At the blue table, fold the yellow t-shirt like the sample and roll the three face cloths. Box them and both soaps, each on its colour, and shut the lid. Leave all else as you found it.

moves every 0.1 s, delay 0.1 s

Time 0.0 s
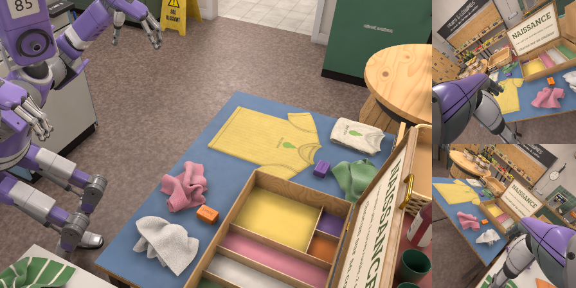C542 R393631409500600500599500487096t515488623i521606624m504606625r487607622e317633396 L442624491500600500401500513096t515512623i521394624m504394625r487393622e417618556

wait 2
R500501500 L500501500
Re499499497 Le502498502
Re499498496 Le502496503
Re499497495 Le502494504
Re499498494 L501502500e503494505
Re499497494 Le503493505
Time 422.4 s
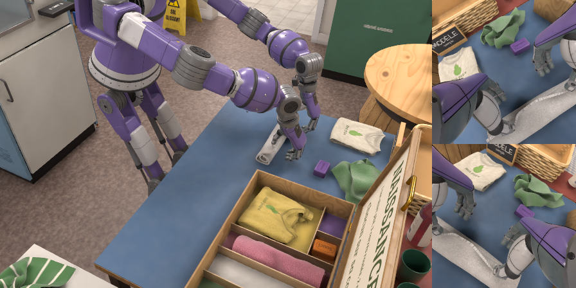C542 R552714488462587531582547468049t515515625i521579625m504579625r488580621e482629468 L566714517452587511425452545049t515485624i521421625m504421625r487420622e530652585

hold
hold
hold
hold
hold
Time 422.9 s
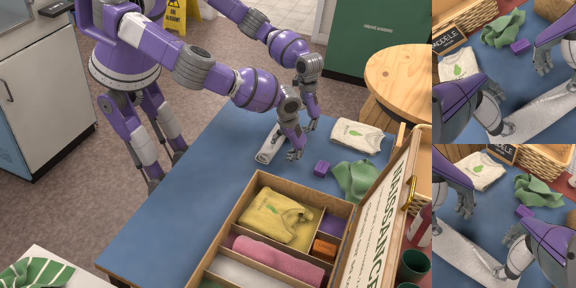C542 R552714488462587531582547468050t515514625i521579625m504580625r488580621e482629468 L566714517452587511425453545050t515486624i521421625m504420625r487420622e530652585

hold
R501498499 L501498500
R503495499 L503495499
R503493499 L504494499
R503494499m500499500r500499500e503494501 L503494498m500501500
R503495498 L503494498
R503494498 L503494498
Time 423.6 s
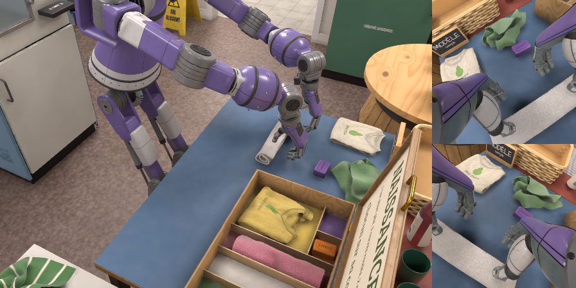C542 R553712487462587531582547468050t515514625i521579625m504579625r488580621e483627468 L567712517452587511425452545050t515486624i521421625m504421625r487420622e530651585

R502496498 L502496499
hold
hold
hold
hold
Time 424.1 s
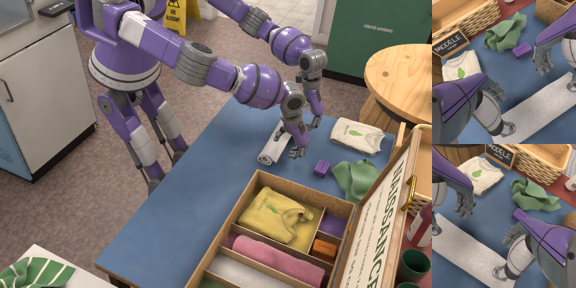C542 R554710487462587531582547468050t515514625i521579625m504579625r488579621e483626469 L568710516452587511425452545049t515486624i521421625m504421625r487420622e531650584

hold
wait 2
R499497501498500497500m500501500r500501500 L501496506499501497500m500499500e504499514
R498494502497500495500t500499500i500501500 L501490513498502494500
R496491505495500492500 L502484521496502491500
R494490507493500490500t500498500i500502500m500502500r500502500 L502482526496503489500t500501500i500499500m500499500r500499500
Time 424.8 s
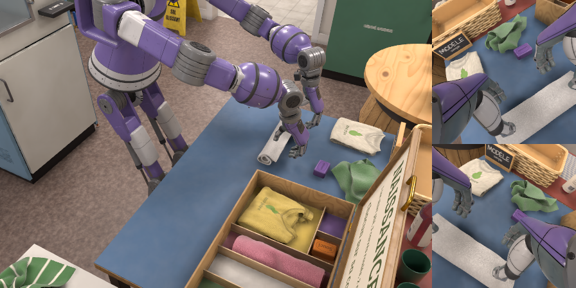C542 R553708487466590529584542467051t515514625i521580625m504579625r488580621e481622465 L568707519457590510423458548050t515486624i521421625m504421625r487420622e532650594

R494490508493500488500i500501500 L501479527495504487500
R495491509493500488500i500501500m500502500r500502500 L499478526495504487500
R494495510493501488500 L499479524496504489500
R494498512492501488500t501499500i500501500e498491497 L499479523496504490500
R494501514492502488500 L497481522497504491500
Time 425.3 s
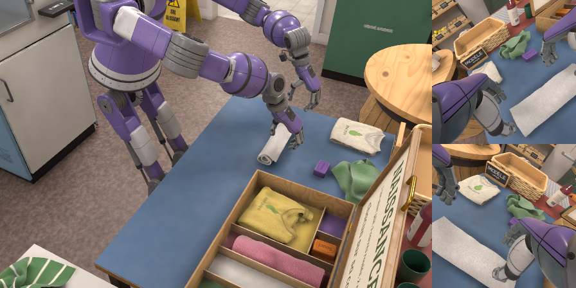C542 R551705491485597518590521463054t515512625i521581625m504582625r488582621e478615460 L569698531477597505419478555051t515486624i521420625m504420625r487419622e532650612

R496500516492502488500t500499500i500501500m500501500r500501500 L496481521497503492500
R496500517492502488500 L495481520497503492500
R497500518492502488500t500499500i500501500m500501500r500501500 L494482519498504493500
R497501518491502487500 L493481518498504493500
R497500517491502487500t500499500i500501500m500501500r500501500e507513510 L493480517498504493500
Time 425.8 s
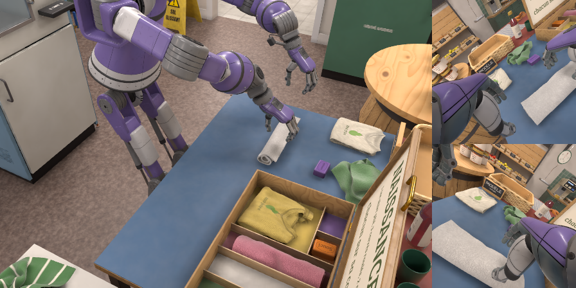C542 R549705498506600504591496459056t515511625i521582625m504583625r488583621e478618461 L567688542493600501421494561051t515486624i521420625m504420625r487419622e529647628

R497501516492502487500e508513512 L491479516497503493500
R497503514492502488500 L489477515497503494500
R497507513492502488500 L486475515497504495500
R498510511491501487500t500499500i500501500 L484473514497504496500
R499514510492500487500 L483472514497503497500
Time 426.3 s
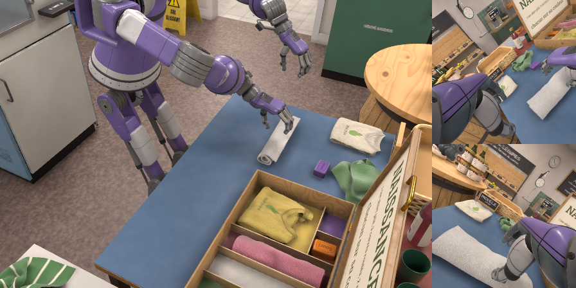C542 R549706505529595489585469458058t515510625i521583625m504583625r488584621e482626467 L563677550505600496425506565051t515486624i521420625m504420625r487419622e525641641

R499516509492500488500e499534514 L483472513497503497500
R499514507493501490500e495533511 L486476510497503498500
R498511505495501493500e495525509 L489482507498502499500
R500506502e497512505 L494489504
R500503501
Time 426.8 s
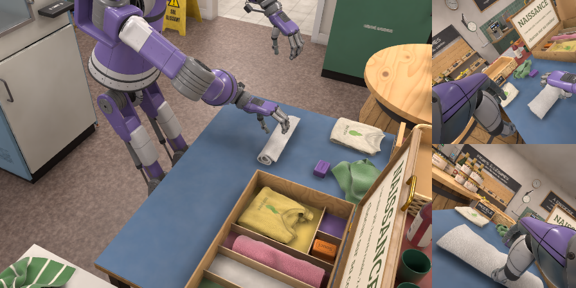C542 R549712509547585477577448462059t515510625i521584625m504584625r488584621e481642473 L555663555510599490429514569051t515486624i521420625m504420625r487419622e521633651

hold
hold
R503506499502500503500t500498500i500501500m500502500r500502500
R505512497503500506500i500502500m500503500r500503500
R505513496504500508500t500498500i500502500
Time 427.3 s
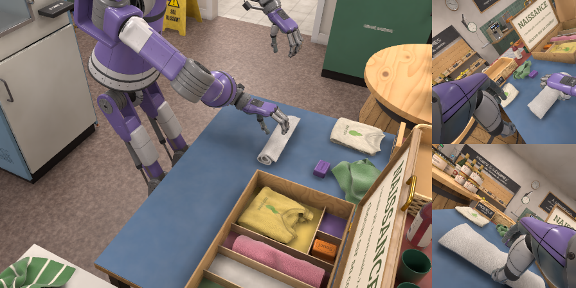C542 R549713509546586478577449462060t515509625i521584625m504584625r487584621e481642473 L554663556510599490429514569051t515486624i521420625m504420625r487419622e521633651

R505510497504500508500t500501500i500499500m500499500r500499500
R504506498504500506500t500506500i500495500m500497500
R503504499503500505500t500502500i500498500m500498500r500498500
R502503499502500504500t501507500i500496500m500498500r500494500
R502502499502500504500t502522497i500487499m500493499r500492500
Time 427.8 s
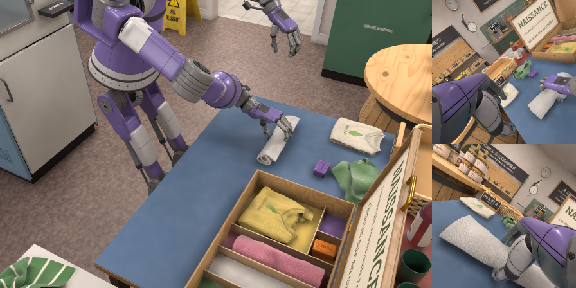C542 R551718508535592483583461459057t515512625i521582625m504584625r488585621e481641473 L554663556510599490429514569051t515486624i521420625m504420625r487419622e521633651

R502503498502500504500t503538490i499478496m500488497e503495499
R502502499502500504500t504539486i499475494m500484497r500493500
R501501500501500503500t502521492i500484496m500487498r500490500
R501501500501500503500t500509498i500489498m500492500r500491500
Rt499501500i500494499m500498500r500496500
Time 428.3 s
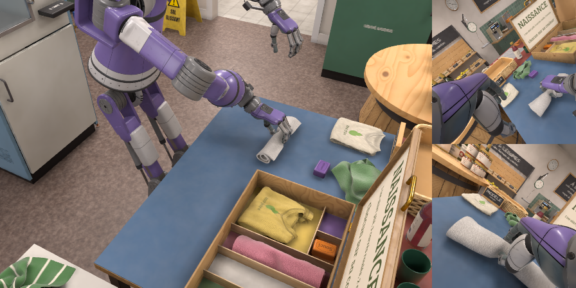C542 R552719508528595486585468458010t518542619i520566623m504569623r488573621e482640473 L554663556510599490429514569051t515486624i521420625m504420625r487419622e521633651

R500502500t498490503i500500501m500501501r500501500
Rt497482504i501506501m500505501r500504500
Ri501505502m500503502r500502500
R500502500t498489502i500504501
R500502500t500499501i500499500m500498500r500497500
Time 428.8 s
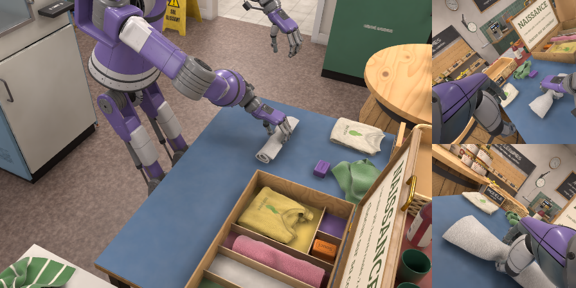C542 R552720508527595487586470458032t515524624i521571626m504571625r487571621e482640473 L554663556510599490429514569051t515486624i521420625m504420625r487419622e521633651

Rt501506499i500496499r500494500
R499503500t502518496i500490498m501496499
Rt503531489i499483495m501492497
Rt504537482i499477492m501488496r500498500
Rt504530484i499479491m500489496r500497500
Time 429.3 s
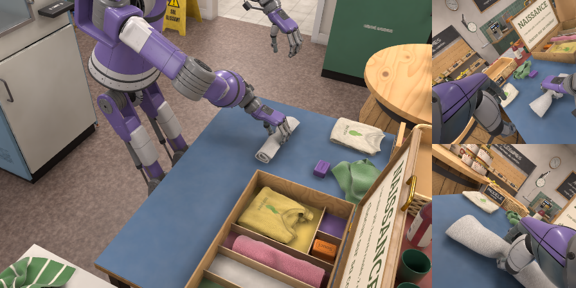C542 R551721508527595487586470458013t516538621i521564624m504567624r487566621e482640473 L554663556510599490429514569051t515486624i521420625m504420625r487419622e521633651

R500502501t504527486i499478492r500496500
Rt504527485i499477491m500489496r500496500
R499502500t504528485m500488496r500496500
R499502500i499476490r500496500
Rt504528484i499475490m501487496r500496499
R499503501500500500500t504529484r501496499
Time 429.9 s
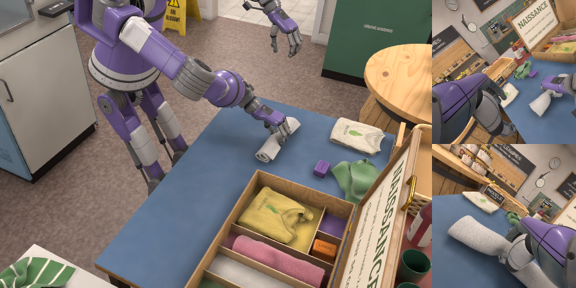C542 R551720508527595486586470458007t516543620i520564625m503565624r487563622e482640473 L554663556510599490429514569051t515486624i521420625m504420625r487419622e521633651

Rr501496499
Rt503530483m500487495r500495499
Ri493476490m500486495
hold
Ri497474489
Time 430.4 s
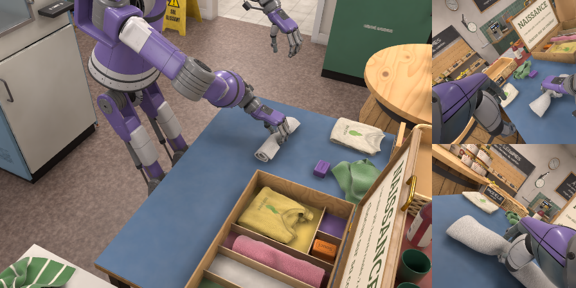C542 R551720508527595486585469458006t515543620i518564625m504564625r487561622e481640473 L554663556510599490429514569051t515486624i521420625m504420625r487419622e521633651

hold
hold
Rt502531482m500486494r501497499
Ri492476490
hold
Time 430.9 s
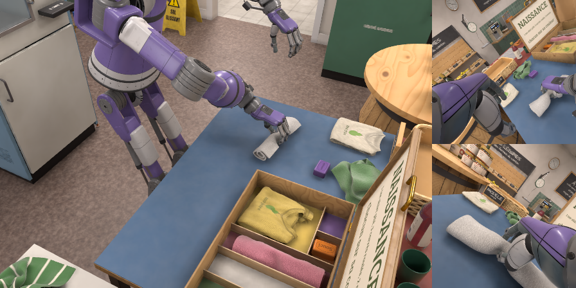C542 R551720508527595486585469458005t520542621i528562625m504563625r487559622e481640473 L554663556510599490429514569051t515486624i521420625m504420625r487419622e521633651

R499501501r500497500
R499496501501499501500
R500490500502499503500t501532482m501486494
R501484499502500504500
R501479498502500505500r500497499e502480493
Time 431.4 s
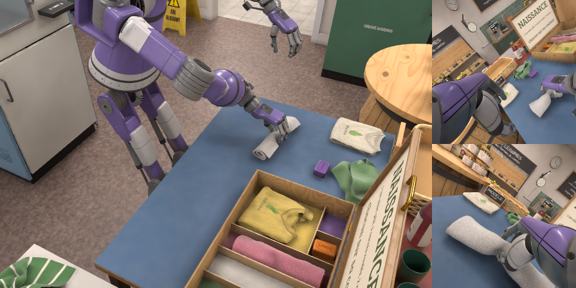C542 R551719508526596488586472458005t520542621i531560625m504563625r487558622e481639472 L554663556510599490429514569051t515486624i521420625m504420625r487419622e521633651

R501477498502499505500t501533481m500485494e502477492
R501476497502496505500
R500478496502491505500i488477490
R500476493501486505500m501485493
R498476491501484505500r501498500
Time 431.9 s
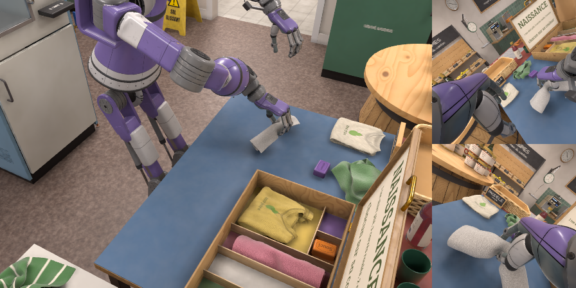C542 R551708507518598492591480462004t520542621i532559625m504562626r487556622e481628466 L554663556509599490429514569051t515486624i521420625m504420625r487419622e521633651

R498476490501485505500t502534480e488470482
R498476488501485505500m501485493e488469484
R498476486501484504500i487477490e487468485
R496479486501484504500
R497479486501485505500t501534480i488476489r500499499
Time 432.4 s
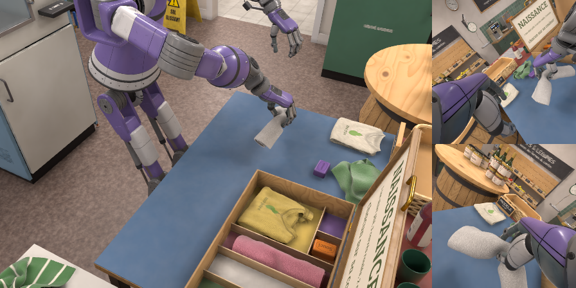C542 R550694501511599497599489491004t520542622i531560626m504562626r488555622e473611456 L554663556509599490429514569051t515486624i521420625m504420625r487419622e521633651

R497479485501485505500i489475489r500498499
R498481485501485504500t502534480i491473488e488474494
R497483487500485504500m501486494e489480495
R497484488498485503500i496470487e490483496
R497485488497485502500t504534479e491484497
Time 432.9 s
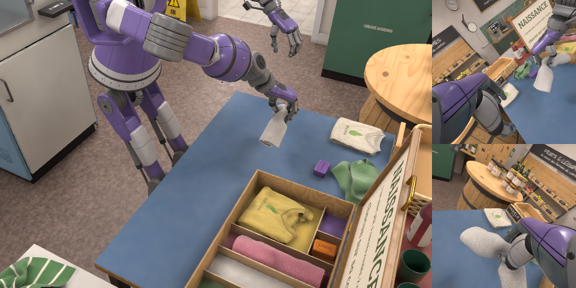C542 R548684494504600500598496518004t517543622i522563626m504560625r488554622e468599453 L554663556510599490429514569051t515486624i521420625m504420625r487419622e521633651

R497486487497484501500m501486494e492488497
R497486487497485501500e491495495
R497487487496485501500r500499500e487503491
R496486487496484501500t502535479e487510490
R495489487496484501500
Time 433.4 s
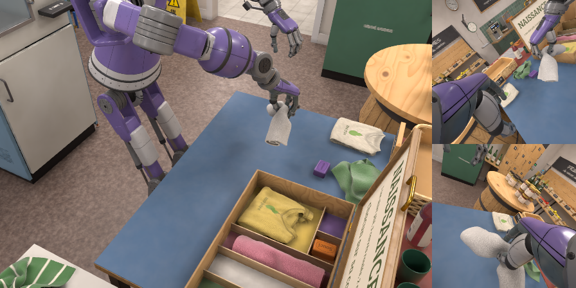C542 R546677487503600494590500544004t519542622i524562627m503560625r487554622e462597449 L554663556510599490429514569051t515486624i521420625m504420625r487419622e521633651

R496487487497484501500t502535479r500499500
R496490487497484501500i496470486
R496489486497483501500
R496490486496484501500
R496490486496484501500
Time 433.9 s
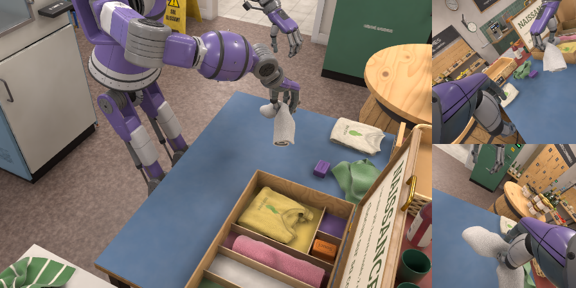C542 R545672481504599490576503565003t519543622i521563627m503559625r487553622e459602447 L554663556510599490429514569051t515486624i521420625m504420625r487419622e521633651

R496492486496485501500
R496493485497485500500
R496494487497486500500
R496495489497489501500
R498497493498493501500m502487494e502497501
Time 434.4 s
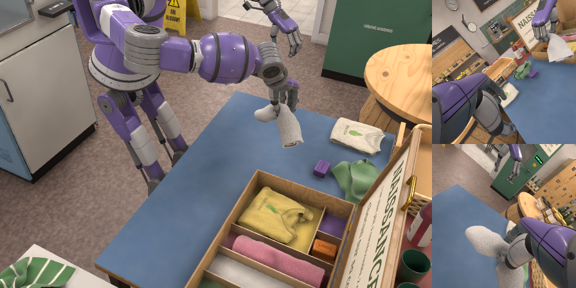C542 R543667473507599486556508583003t519543622i521563627m503559625r487553622e457604446 L554663556510599490429514569051t515486624i521420625m504420625r487419622e521633651

R499499497499496500500
R500500499
hold
hold
hold
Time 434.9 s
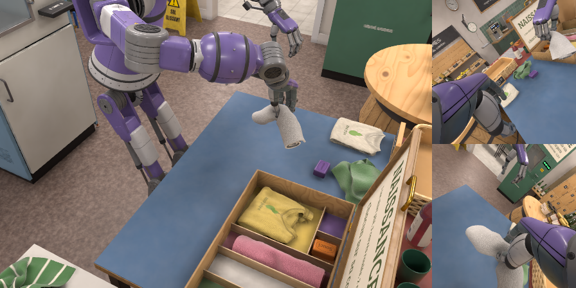C542 R542666471507599484550510586003t520543622i521563627m503558625r487553622e458604446 L554663556510599490429514569051t515486624i521420625m504420625r487419622e521633651

hold
hold
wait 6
B501497500
B502493500
B503489500
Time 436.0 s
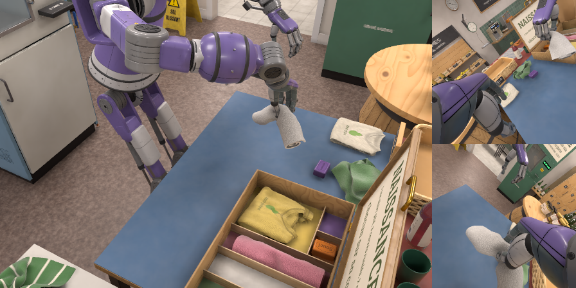C542 R542666471507598484550510586003t520543622i521563627m503558625r487553622e458604445 L554663555510599490429514569051t515486624i521420625m504420625r487419622e521633649

B504485500
B506481500
B507477500
B508473500
B509470500
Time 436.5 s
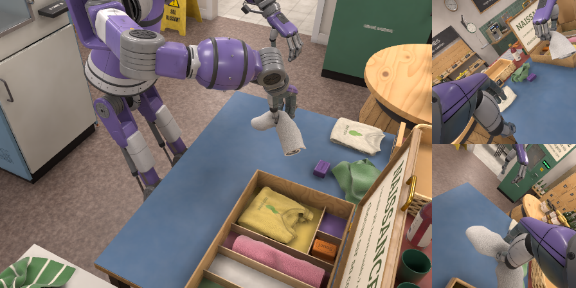C542 R541666463507598484550510586003t520543622i521563627m503558625r487553622e456604437 L553663547510599490429514569051t515486624i521420625m504420625r487419622e520633642

L499500499 B510467500
B510465500
B511463500
B511461500
B512461500
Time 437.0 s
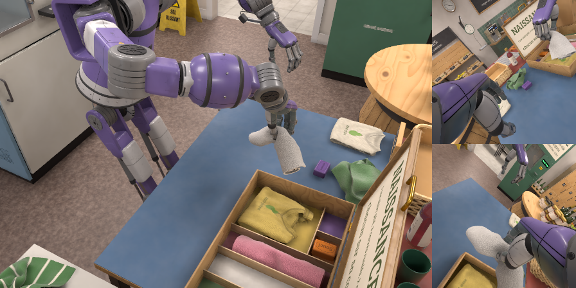C542 R538667445507599484550510586003t520543622i521563627m503558625r487553622e453604419 L550663529510599490429514569051t515486624i521420625m504420625r487419622e517633624

B512460500
B512460500
B512460500
B512461500
B511462500
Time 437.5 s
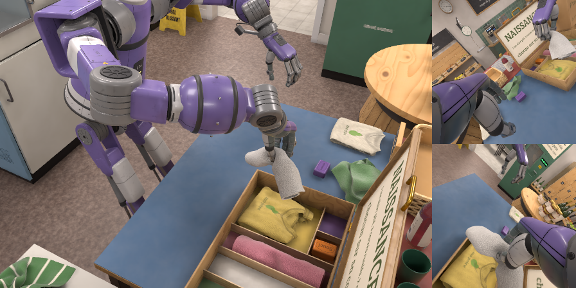C542 R534667424507599484550510586003t520543622i521563627m503558625r487553622e450604398 L546663508510599490429514569051t515486624i521420625m504420625r487419622e513633603

Rr500499500 B511463500
B510466500
B509469500
B508473500
B507476501
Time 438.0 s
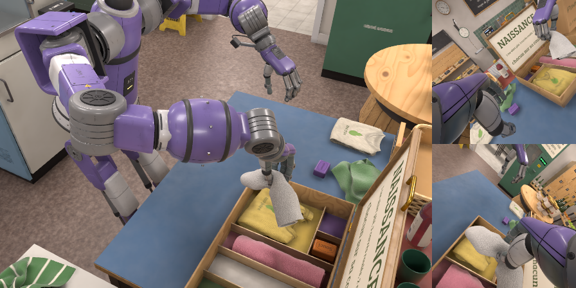C542 R530667403507599485550510586003t520543622i521563627m503558625r487552622e446604377 L543663487510599490429513569051t515486624i521420625m504420625r487419622e510633581

B506479501
B505483500
B504487499
B503491500
hold
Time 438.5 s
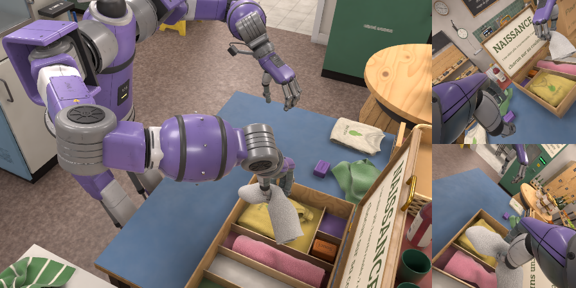C542 R529667393507599485550510586003t520543622i521563627m503558625r487552622e445604368 L541663478510599490429514569051t515486624i521420625m504420625r487419622e508633573

hold
hold
R500500501
R500507500e499520497 L500506500e500509499
R500518500501500501500e499548493 L500516499501500501500e501524497
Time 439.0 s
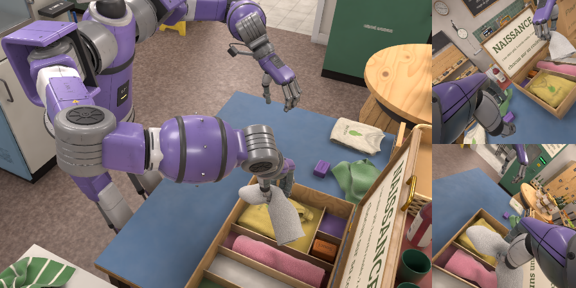C542 R529667394507599484550510586003t520543622i521563627m503558625r487552622e445604368 L541663478510599490428514569051t515486624i521420625m504420625r487419622e508633573

R499528500501500502500e500567492 L499526500e502536496
R499528499e500568494 L500528500e502540497
R499527500e501565497 L500528500e501540497
R500521499e502555500 L500522500e501535497
R501516499499500499500e504547502 L500517500e502531497
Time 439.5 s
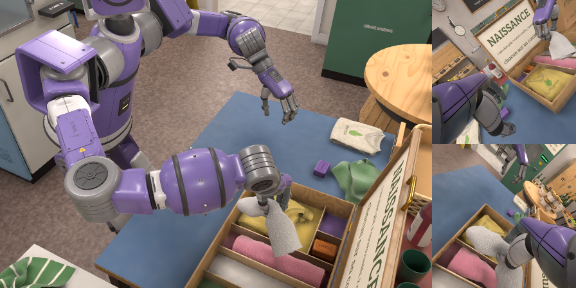C542 R529679394506599485549510586003t520543622i521563627m503558625r487552622e445634365 L541675478508599491428512569051t515486624i521420625m504420625r487419622e508650571

R501511500e505542502 L500512500e503528496
R501505501499500499500e506536504 L500506500499500499500e503524495
Re504520504
hold
R500500500
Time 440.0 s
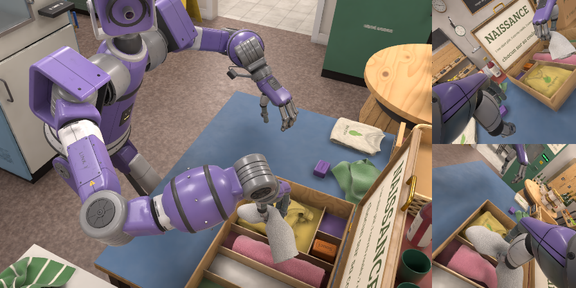C542 R529684393507598484550510586003t520543622i521563627m503558625r487552622e447653366 L541680478510599490428514569051t515486624i521420625m504420625r487419622e509662570

hold
hold
R499503494499497500500
R497505488498494500500
R496507481497491499500
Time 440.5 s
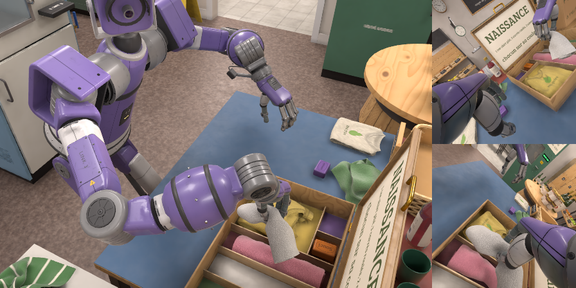C542 R529684393507598484549511587003t520543622i521563627m503558625r487552622e447653367 L541680478510599490428514568051t515486624i521420625m504420625r487419622e509662570

R495508477496488499500
R495510474496486499500
R495510473496486499500t501535479
R495510472495486500500
R495509474495487500500
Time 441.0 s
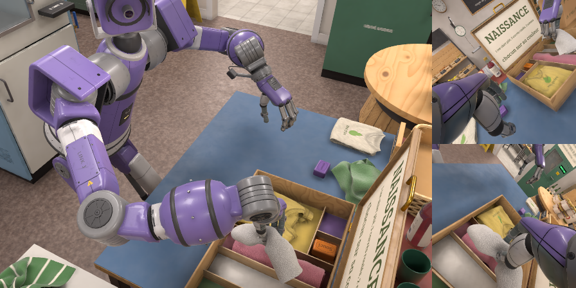C542 R527689379514597480527516595002t521543622i521563627m503558625r487552622e446652366 L541680478510599490428514569051t515486624i521420625m504420625r487419622e509662570

R496507480496489499500i499468486
R497506485497492499500
R498503491
hold
hold
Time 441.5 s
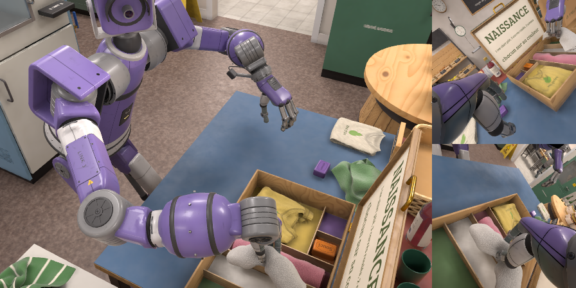C542 R525692371518596477514520597002t521544622i520564627m503558625r487552622e446652366 L541680478510599490428514569051t515486624i521420625m504420625r487419622e509662570

hold
hold
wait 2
R499503497500498500500
R497507494500496500500
R495511491500495499500
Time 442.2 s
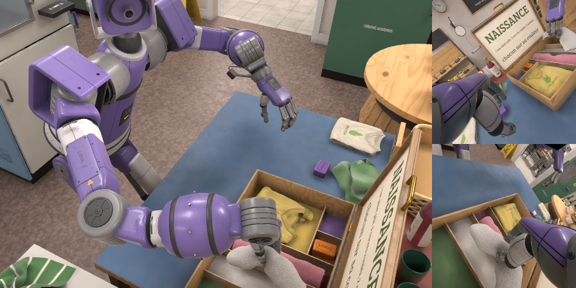C542 R525693370518596477513521597002t521544622i520564627m503558625r487552622e446652366 L541680478510599490428514569051t515486624i521420625m504420625r487419622e509662570

R494512490500495499500
R495513491499494499500
R497514495499494499500
R499515498
R500515500500498500500
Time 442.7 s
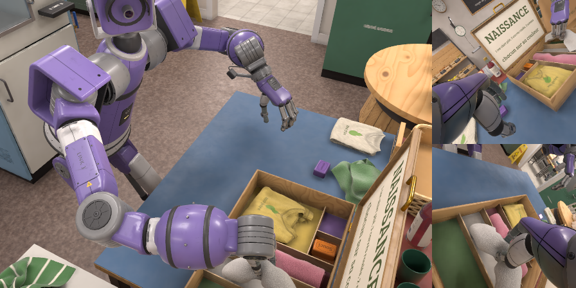C542 R523699366521595479504521598002t521544622i520564627m503558625r487552622e445654366 L541680478510599490428514569051t515486624i521420625m504420625r487419622e509662570

R501514501
R501513502500499500500
R501509502500499500500
R502505504501499500500
R504502507
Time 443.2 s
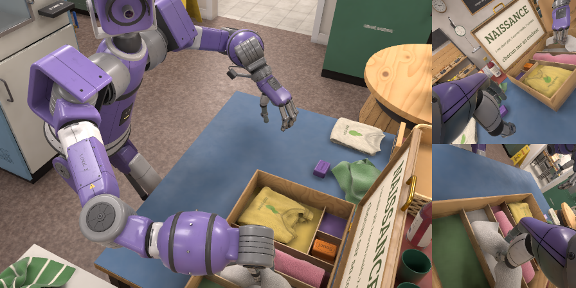C542 R523705367522595480502521598002t521544622i520564627m503558625r487552622e445657367 L541680478510599490428514569051t515486624i521420625m504420625r487419622e509662570

R506501510501499501500
R507501512501499501500
R508501513502499501500
R507500512i499467485
R505500510
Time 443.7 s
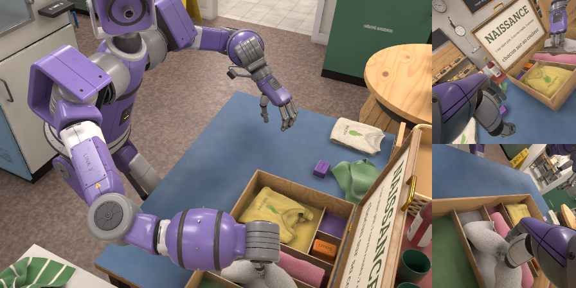C542 R527706372520596483500518598002t521544622i520564627m503558625r487552622e450658370 L541680478510599490428514569051t515486624i521420625m504420625r487419622e509662570

R503500506m501487493
hold
hold
hold
hold
